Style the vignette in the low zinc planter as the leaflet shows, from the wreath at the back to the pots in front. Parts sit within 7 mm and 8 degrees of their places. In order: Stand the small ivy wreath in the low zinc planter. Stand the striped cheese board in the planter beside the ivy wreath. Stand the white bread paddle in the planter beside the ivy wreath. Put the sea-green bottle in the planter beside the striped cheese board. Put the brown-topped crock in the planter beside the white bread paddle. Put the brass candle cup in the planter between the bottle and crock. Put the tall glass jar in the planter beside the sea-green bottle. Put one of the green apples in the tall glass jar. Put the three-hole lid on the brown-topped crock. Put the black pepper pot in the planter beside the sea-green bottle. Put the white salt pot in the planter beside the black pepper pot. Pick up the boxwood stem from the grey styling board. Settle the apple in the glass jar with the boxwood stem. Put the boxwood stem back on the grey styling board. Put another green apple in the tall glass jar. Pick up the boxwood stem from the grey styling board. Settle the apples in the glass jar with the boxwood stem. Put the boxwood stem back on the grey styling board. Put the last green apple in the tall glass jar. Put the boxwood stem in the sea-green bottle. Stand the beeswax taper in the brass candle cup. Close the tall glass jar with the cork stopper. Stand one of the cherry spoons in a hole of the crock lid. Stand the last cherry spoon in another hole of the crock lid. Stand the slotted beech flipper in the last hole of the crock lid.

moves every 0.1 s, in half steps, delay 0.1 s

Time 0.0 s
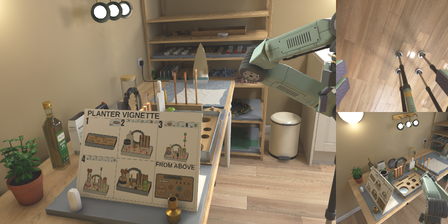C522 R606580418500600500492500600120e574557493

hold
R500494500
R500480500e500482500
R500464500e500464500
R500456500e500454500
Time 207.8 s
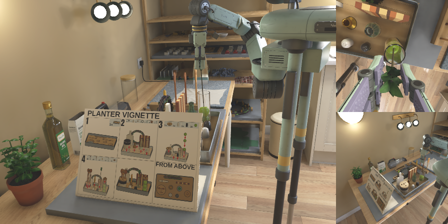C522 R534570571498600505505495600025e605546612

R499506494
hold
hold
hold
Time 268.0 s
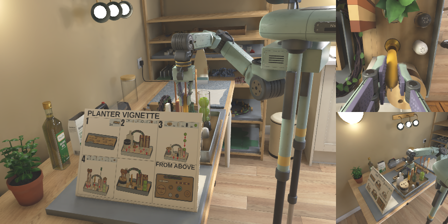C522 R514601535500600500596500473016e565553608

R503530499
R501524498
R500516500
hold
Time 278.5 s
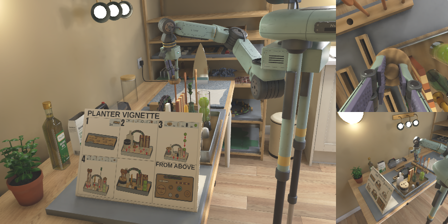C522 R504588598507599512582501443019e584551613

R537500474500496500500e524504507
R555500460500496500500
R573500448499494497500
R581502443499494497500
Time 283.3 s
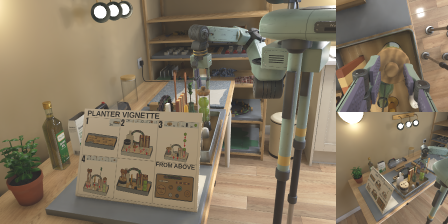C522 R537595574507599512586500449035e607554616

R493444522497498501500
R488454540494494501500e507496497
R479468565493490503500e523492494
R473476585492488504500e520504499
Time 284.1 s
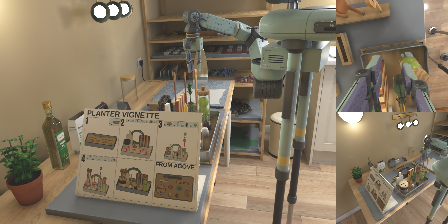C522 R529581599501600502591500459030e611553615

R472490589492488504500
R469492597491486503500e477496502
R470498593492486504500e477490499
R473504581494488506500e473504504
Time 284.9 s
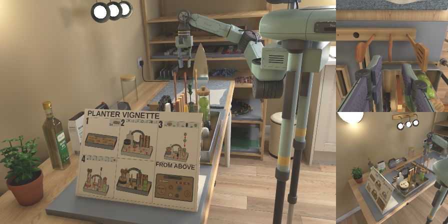C522 R519582630498600491596500473030e603556617

hold
R500504500
hold
hold
hold
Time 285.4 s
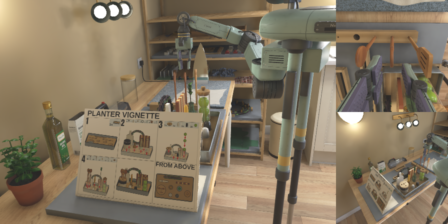C522 R519584631497600492596501473030e603558618

R500510500
R498522499498500499500
R500540500
R500552500e512510503
R500554500500502500500e518498498
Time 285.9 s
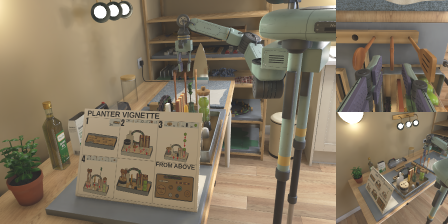C522 R519589630498600492596500473030e603560619

R500546500e513498499
R500536500
R500524500
R500510500
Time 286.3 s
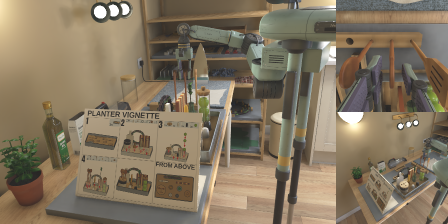C522 R519599630498600492596500472030e606561619

hold
hold
R500500500500500500470
hold
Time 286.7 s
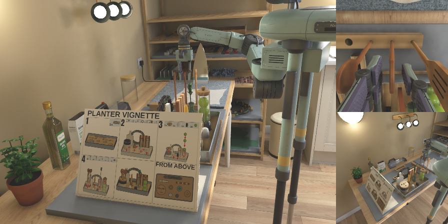C522 R519600630498600491596500472030e606561619

hold
hold
hold
hold
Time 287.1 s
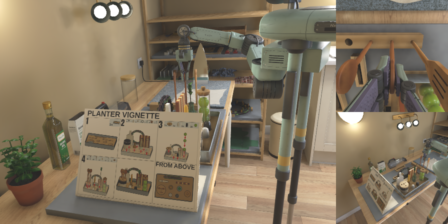C522 R519600630498600491596500472006e606561619

hold
hold
hold
hold
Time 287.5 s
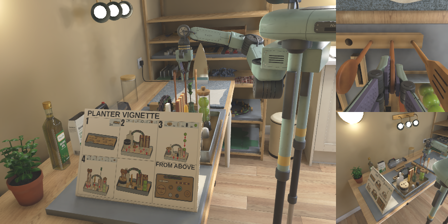C522 R519600630498600491596500472005e606561619

hold
hold
R500488500
R500476500
R500460500
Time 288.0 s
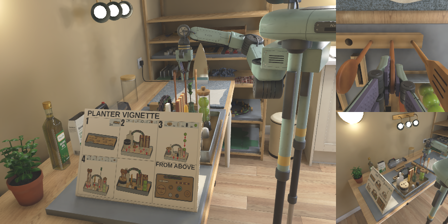C522 R519599630498600491596500472005e606561619

R500452500
R500450500
R503450495
R510452481
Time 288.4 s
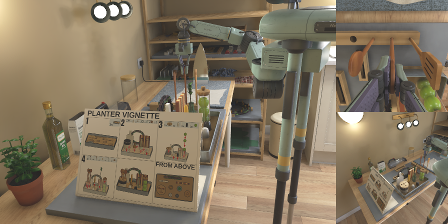C522 R519590631498600492596500472005e605557617

R521454464
R539458442
R550462425
R556468415
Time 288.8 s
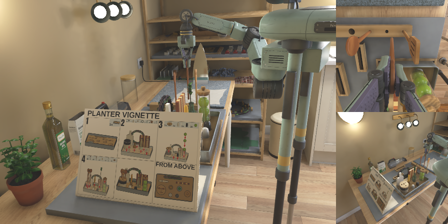C522 R524580623497600492596500472005e609552615

R558472409499498497500
R559476407e553478475
R557478406499500497500e545490482
R558480404499500497500e538502489
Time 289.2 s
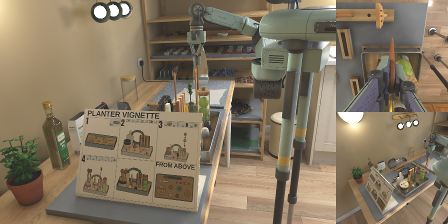C522 R536574605498600493596500473005e620547610

R556480405e528506494
R552480403e517504497
R547480399e504504501
R540482397499500497500e494494498
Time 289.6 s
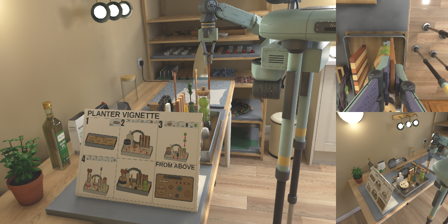C522 R547570585498600494596500473005e627548609

R527484401e480488501
R510484401e464478500
R492484404e441474502
R469482405e420464498
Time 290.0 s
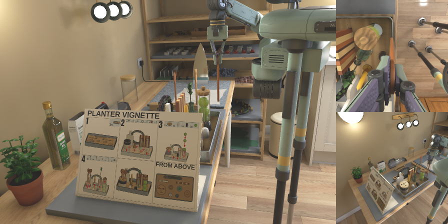C522 R554566564499600495596499473005e624545608

R453482404e413452486
R440482405496500502500e395458485
R437482410e378474489
R429480412e356488486
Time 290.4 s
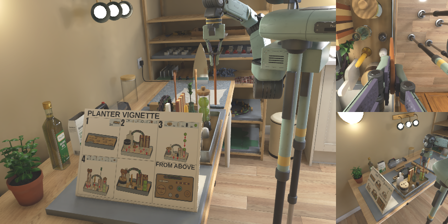C522 R546562544500600495596499473005e605536606

R426482415496500502500e351500478
R426482415e352506467
R425484417e364508456
R426490420498500503500e381508445
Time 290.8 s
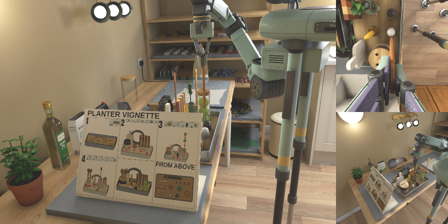C522 R531558526499600493596499473005e575534600

R426496423e394510442
R434504430e401520447
R445514442e413532454
R460526459e441530470
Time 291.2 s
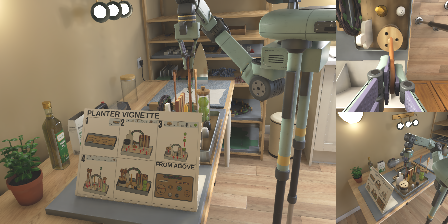C522 R516557509499600492596499473005e551536588

R473532472
R486526486
R494518494
R498510499
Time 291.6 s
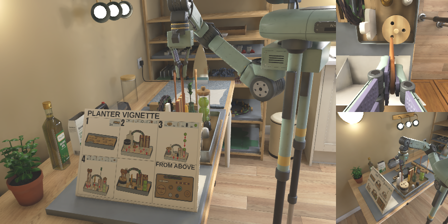C522 R510562503498600492596500473005e543540583

hold
hold
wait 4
R503508499
R503518499
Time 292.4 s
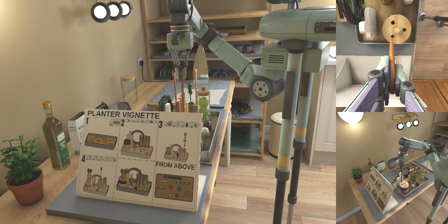C522 R510564503498600492596500473005e543541583

R503528499
R504532501
R503526499
R501516498
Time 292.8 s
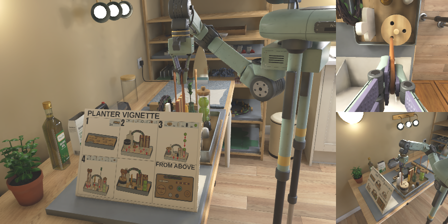C522 R511569502498600492596500473005e542543585

R500508500
hold
hold
hold
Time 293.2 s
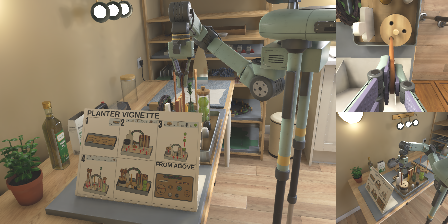C522 R511571502498600492596500473005e542544586

R500508500
R500520500
R500538500
R500554500
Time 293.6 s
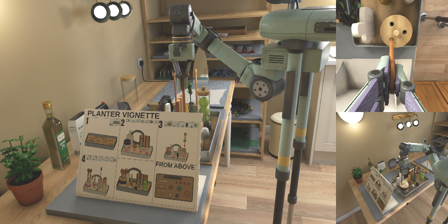C522 R511574502498600492596500473005e542545586

R500566500
R500568500
R500564500
R500556500
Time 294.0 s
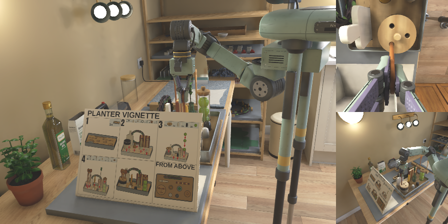C522 R511588502498600492596500473005e541550589

R500544500
R500534500
R499522502
R500514500
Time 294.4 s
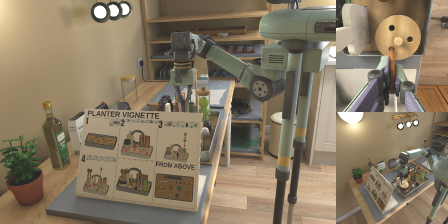C522 R511597502498600492596500473005e540554591

hold
hold
hold
R500502500500500500514
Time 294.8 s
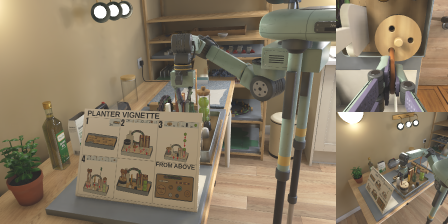C522 R511598502498600492596500473005e540555591

hold
hold
hold
hold
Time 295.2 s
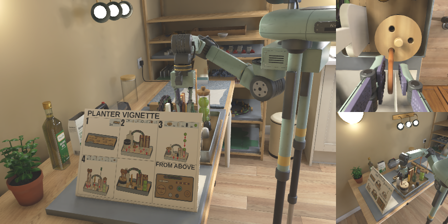C522 R511598502498600492596500473020e540555591

hold
hold
hold
hold
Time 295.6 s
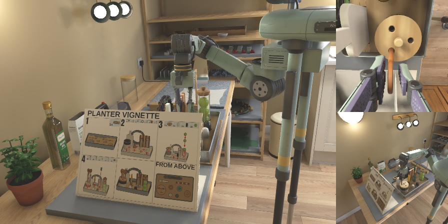C522 R511598502498600492596500473020e540555591

hold
hold
R500498500
R500490500
R500478500
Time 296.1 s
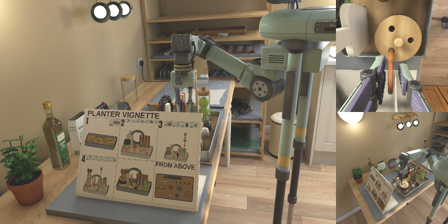C522 R511598502498600492596500473020e540555591

R500458500
R500442500
R499440502
R501446506500500500510
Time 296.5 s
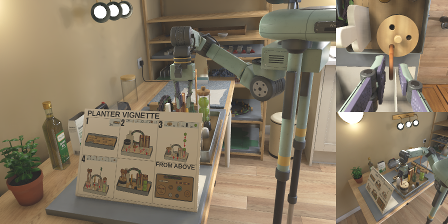C522 R511590502498600492596500473020e541551590

R498456521
R500464540
R496472567
R496480589
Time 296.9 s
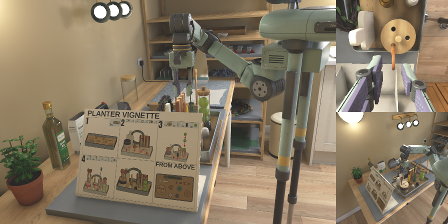C522 R511580507498600492596500473030e544548591

R497488603
R497496606
R495500609e568516552
R496500608500500500500e576506545
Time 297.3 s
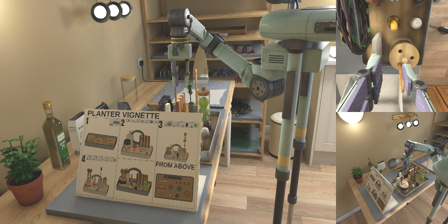C522 R510577527498600491596500473030e554554602

R496500608e581494537
R496502608e570504532
R496502608e566500524
R497502610e564498519
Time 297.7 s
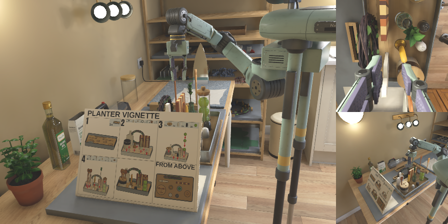C522 R509577550497600491596500473030e570555611

R496500608e555498515
R495500605e554490509
R496502608e546492506
R496500608e534500506
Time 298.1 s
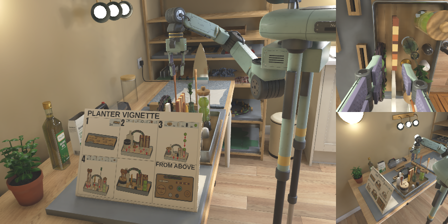C522 R507577573498600491596500473030e582555615

R496500608e532490499
R496502608e527490499
R495500605
R495502609
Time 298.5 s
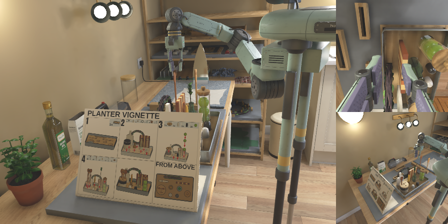C522 R507577596498600491596500473030e589554615

R494504607
R495506605
R494512592
R495518580e491498499
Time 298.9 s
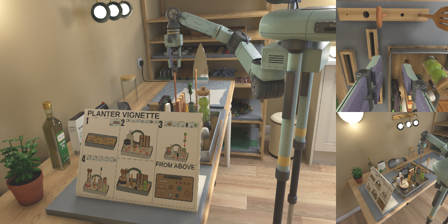C522 R506578619498600490596500473030e588556616

R496526564e498490496
R496526546e501496498
R498524525
R498518511
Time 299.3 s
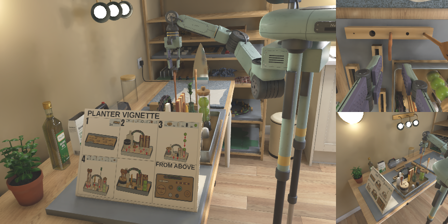C522 R505583633498600491596500473030e587556616

hold
hold
hold
hold
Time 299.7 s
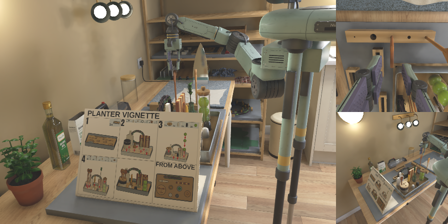C522 R505585635498600491596500473030e587557617

hold
R500510500
R500522500500502500500
R500538500
R498550499
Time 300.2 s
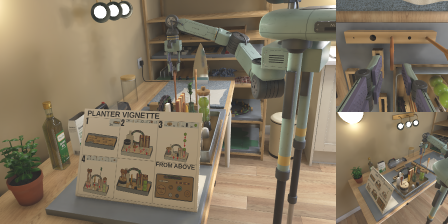C522 R505588635497600492596500472030e588558617

R498552499
R500548500
R502532501
R500520500
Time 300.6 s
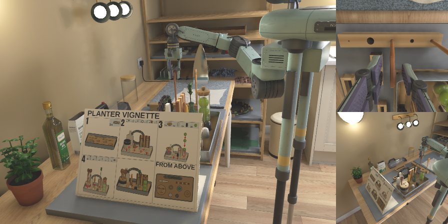C522 R505598635498600491596500472030e590563619

hold
R500502500
R500500500500500500470
hold
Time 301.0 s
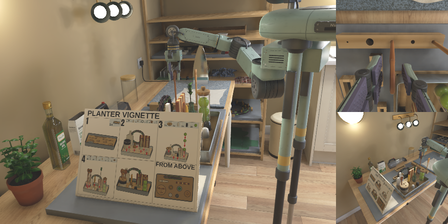C522 R504600635497600491596500472030e590564620

hold
hold
hold
hold
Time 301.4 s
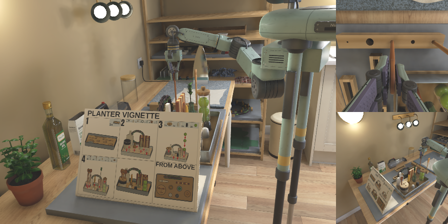C522 R504600635497600491596500472006e590564620

hold
hold
hold
hold
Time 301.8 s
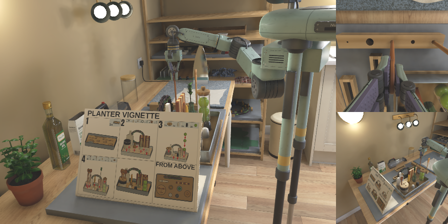C522 R504600635497600491596500472005e590564620

hold
hold
R500488500
R500476500
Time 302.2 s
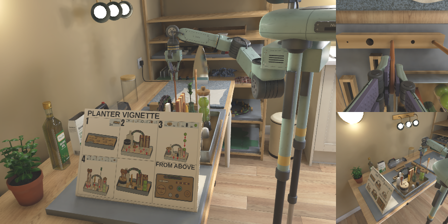C522 R504600635497600491596500472005e590564620

R501460498
R501450498
R500442500
R501438498
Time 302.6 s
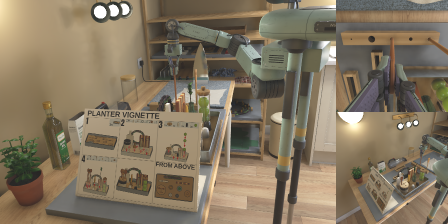C522 R505591634497600491596500472005e589560618

R505426484498502499500
R511414469497506501500
R520412448496512499500
R528422432494516498500
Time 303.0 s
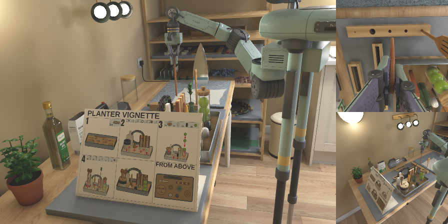C522 R506575630497599490595500469005e587553615

R531432417491520499500
R533442409488520499500
R537450404488522499500
R537458404489522498500e543470483
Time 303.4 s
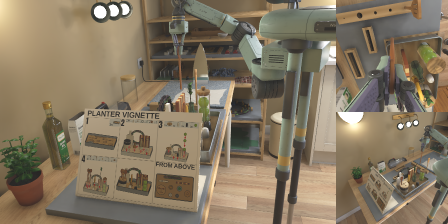C522 R513561612495599485590498456005e593545612

R536462402489520498500e542470480
R536466399489516498500e539472480
R537468397491512499500e527488492
R536472394493508500500e517500499
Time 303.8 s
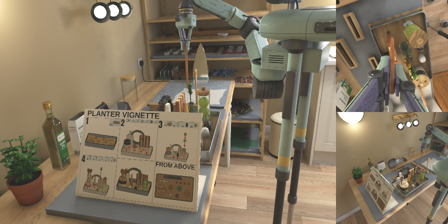C522 R521553591494598480583494445005e602539608

R535480396496502499500e512496496
R533486392498496499500e498496496
R527498391503490499500e480500501
R517510391506486499500e468498501
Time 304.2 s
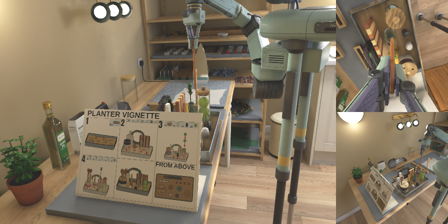C522 R529549569493598480583494445005e605538607

R501518390506482499500e442498500
R487520393507480500500e412504499
R473524396507478500500e392506493
R461528395509476501500e378506482
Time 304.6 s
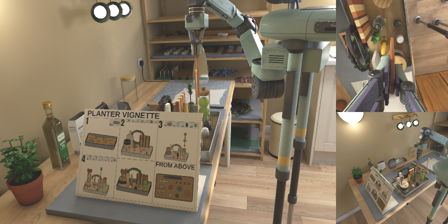C522 R528552547496599485589497455005e593537607

R456528399508478503500e374508469
R455528405506482502500e386508463
R458526419504488501500e407504460
R461524431502492501500e417512462
